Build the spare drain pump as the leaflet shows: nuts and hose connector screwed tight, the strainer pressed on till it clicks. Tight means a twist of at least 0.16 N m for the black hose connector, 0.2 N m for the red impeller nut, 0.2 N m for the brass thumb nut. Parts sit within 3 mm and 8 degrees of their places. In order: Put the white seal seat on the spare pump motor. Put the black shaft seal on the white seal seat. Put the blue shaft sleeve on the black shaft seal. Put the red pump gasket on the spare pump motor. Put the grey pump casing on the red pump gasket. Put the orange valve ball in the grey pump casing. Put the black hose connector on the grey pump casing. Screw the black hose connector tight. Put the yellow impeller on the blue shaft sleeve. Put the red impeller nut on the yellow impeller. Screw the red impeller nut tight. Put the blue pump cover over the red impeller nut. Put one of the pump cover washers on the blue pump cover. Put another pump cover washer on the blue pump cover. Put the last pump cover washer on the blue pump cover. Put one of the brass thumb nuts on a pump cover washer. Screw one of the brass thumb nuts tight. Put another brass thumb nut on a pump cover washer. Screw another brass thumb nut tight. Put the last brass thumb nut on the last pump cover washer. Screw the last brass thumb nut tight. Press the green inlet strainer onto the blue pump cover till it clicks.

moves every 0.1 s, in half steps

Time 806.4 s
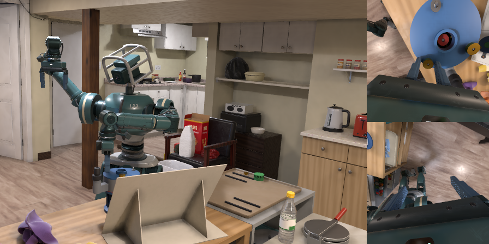C511 R344552702500600499402500521110e318528766 L428625616500600500522500402035e488580659

hold
hold
hold
L500500500500504500500
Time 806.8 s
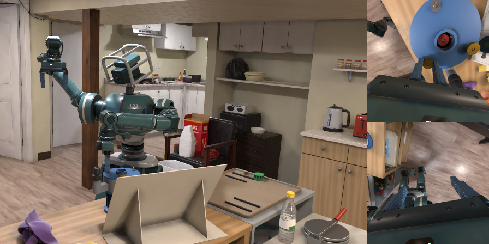C511 R344552702500600499402500521110e318528766 L428625615500600500522500402024e488580659

L500500500500516500500
L500500500500528500500
L500500500500534500500
L500500500500536500500
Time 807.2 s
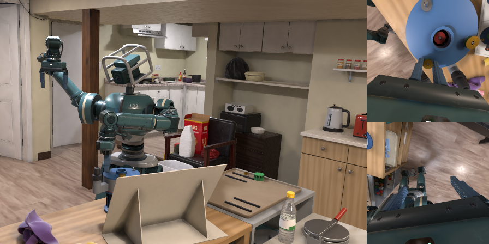C511 R344552702500600499402500521110e318528766 L428625615500600500504500400024e488580659

L500500500500536500500
L500500500500536500500
L500500500500536500500
L500500500500536500500
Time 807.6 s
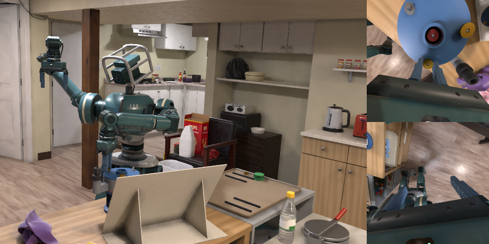C511 R344552702500600499402500521110e318528766 L428625616500600500477500403024e488580659

L500500500498536500500
L500500500498536500500
L500500500500536500500
L500500500500536500500
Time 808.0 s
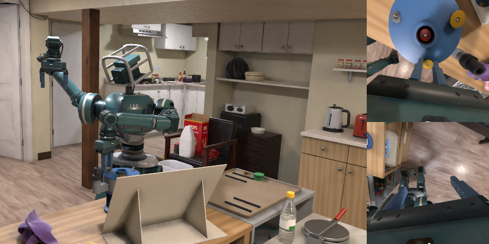C511 R344552702500600499402500521110e318528766 L428625616500600500452500412024e488580659

L500500500500536500500
L500500500500536500500
L500500500500536500500
L500500500500536500500
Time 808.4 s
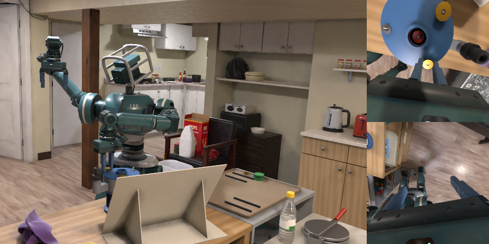C511 R344552702500600499402500521110e318528766 L428625616500600500430500428024e488580659

L500500500500534500500
L500500500500536500500
L500500500500536500500
L500500500498536500500
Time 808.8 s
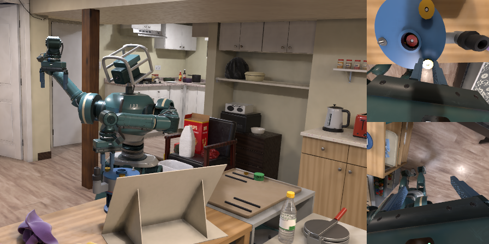C511 R344552702500600499402500521110e318528766 L428625616500600500414501449024e488580659

L500500500498536500500
L500500500500536500500
L500500500500534500500
L500500500500540500500
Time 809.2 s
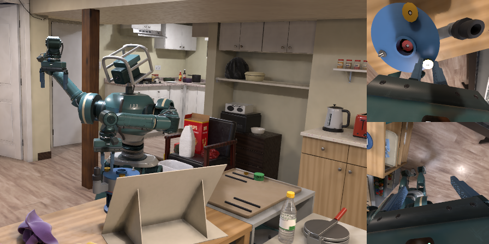C511 R344552702500600499402500521110e318528766 L428625616500600500403500474024e488580659

L498500500500566500500
L498500500500592500500
L498500500500606500500
L498500500498610500500
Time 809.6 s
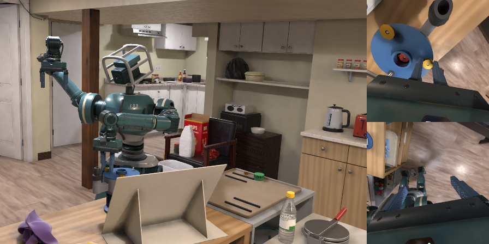C511 R344552702500600499402500521110e318528766 L428625616500600500406500534024e488580659

L498500500498610501500
L498500500500608502500
L498500500500608500500
L498500500498610500500
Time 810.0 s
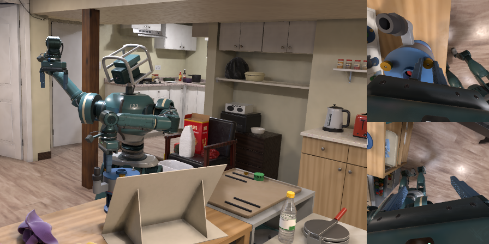C511 R344552702500600499402500521110e318528766 L428625616500600500459500591024e488580659

L498500500498610500500
L498500500500610500500
L498500500500610500500
L498500501500610500500
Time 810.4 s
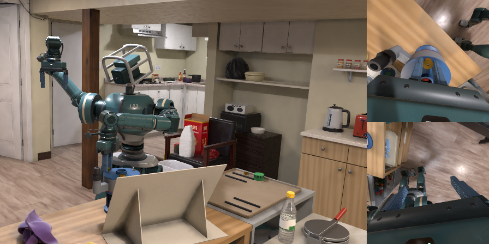C511 R344552702500600499402500521110e318528766 L428625615500600500538500592024e488580659

L498500501498610500500
L498500501498610500500
L498500501500610500500
L498500501500608500500
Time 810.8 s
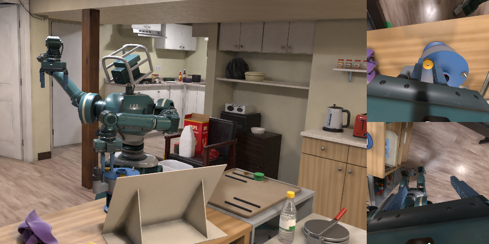C511 R344552702500600499402500521110e318528766 L428625615500600500593500536024e488580659

L498500501500610500500
L500500502500610500500
L500500502500608500500
L500500502500600500500
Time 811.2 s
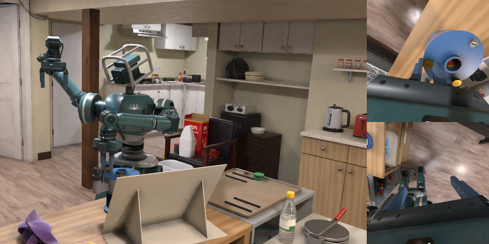C511 R344552702500600499402500521110e318528766 L428625615500600500590500457024e488580659

L500500502500564500500
hold
L500500502500504500500
hold
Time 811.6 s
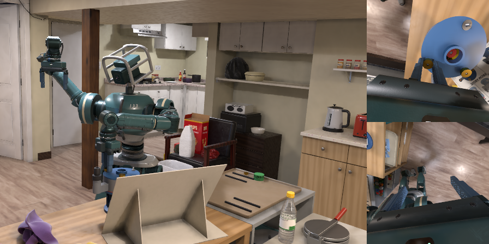C511 R344552702500600499402500521110e318528766 L428625615500600500575500434024e488580659

L500500500500492500514
L500500500500456500511
L500500500500416500500
L500500500500396500500
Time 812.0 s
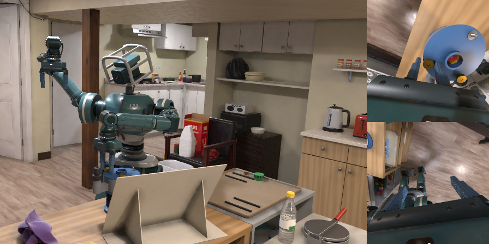C511 R344552702500600499402500521110e318528766 L428625616500600500591500460035e488580659

L500500500502392500500
L500500500502392500500
L500500500500392500500
L500500500500392500500
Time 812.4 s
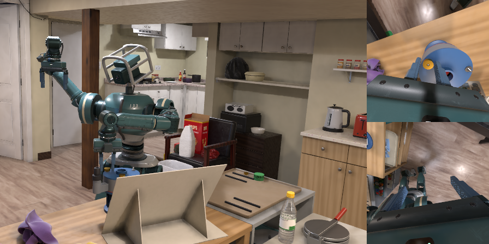C511 R344552702500600499402500521110e318528766 L428625616500600500593500538035e488580659

L500500500502392500500
L500500500502392500500
L500500500500392500500
L500500500500392500500
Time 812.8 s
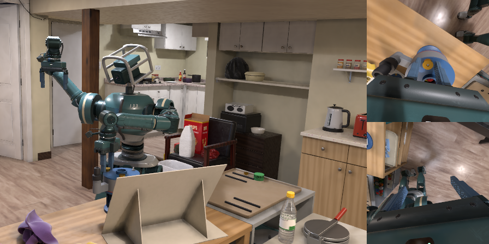C511 R344552702500600499402500521110e318528766 L428625616500600500537500593035e488580659

L500500500500396500500
L500500500500420500500
L500500500500448500500
L500500500500462500500
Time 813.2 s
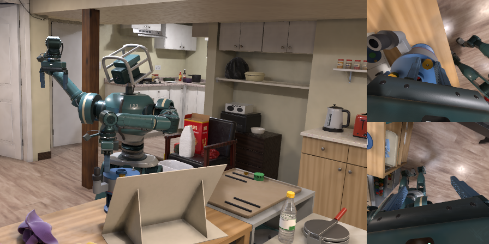C511 R344552702500600499402500521110e318528766 L428625616500600500479500598035e488580659

L500500500500466500500
L500500500500466500500
L500500500500464500500
L500500500500464500500
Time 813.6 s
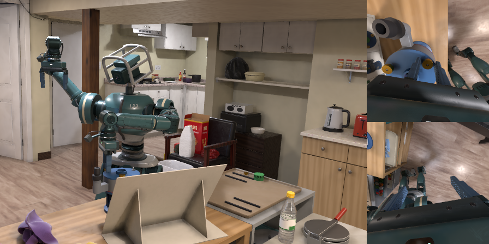C511 R344552702500600499402500521110e318528766 L428625616500600500454500589035e488580659

L500500500500464502500
L500500500500466502500
L502500500502466500500
L502500500502464500500
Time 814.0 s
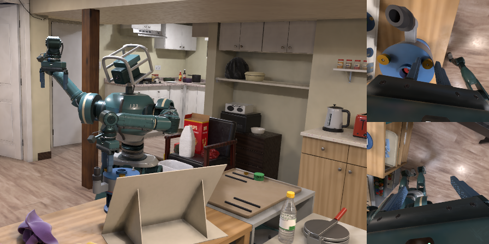C511 R344552702500600499402500521110e318528766 L428625616500600500433500574035e488580659

L500500500500464500500
L500500500500464500500
L500500500500466500500
L500500500500466500500
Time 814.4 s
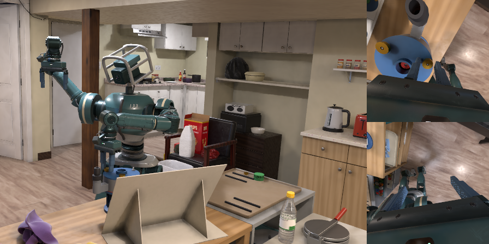C511 R344552702500600499402500521110e318528766 L428625616500600500415500553035e489580659

L500500500500464500500
L500500500500464500500
L500500500500460500500
L500500500502436500500
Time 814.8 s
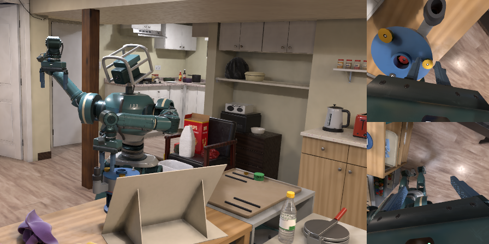C511 R344552702500600499402500521110e318528766 L428625616500600499404500528035e489580659

L500500500502410500500
L500500500502396500500
L500500500500400500500
L500500500500436500500
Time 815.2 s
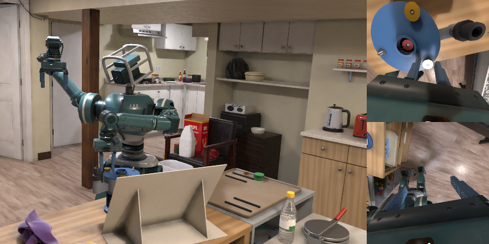C511 R344552702500600499402500521110e318528766 L428625616500600500409500459035e488581659

L500500500500476500500
hold
L500500500500500500476
hold
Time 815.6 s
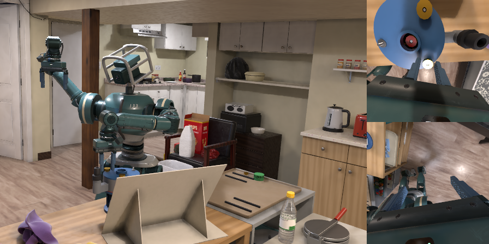C511 R344552702500600499402500521110e318528766 L428625616500600500414500449034e488581659

hold
hold
L500500500500502500500
L500500500500514500500
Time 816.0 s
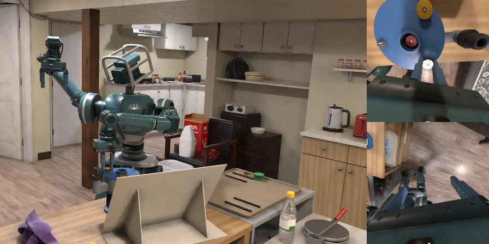C511 R344552702500600499402500521110e318528766 L428625616500600500414500450024e488581659

L500500500500528500500
L500500500500534500500
L500500500500534500500
L500500500500534500500
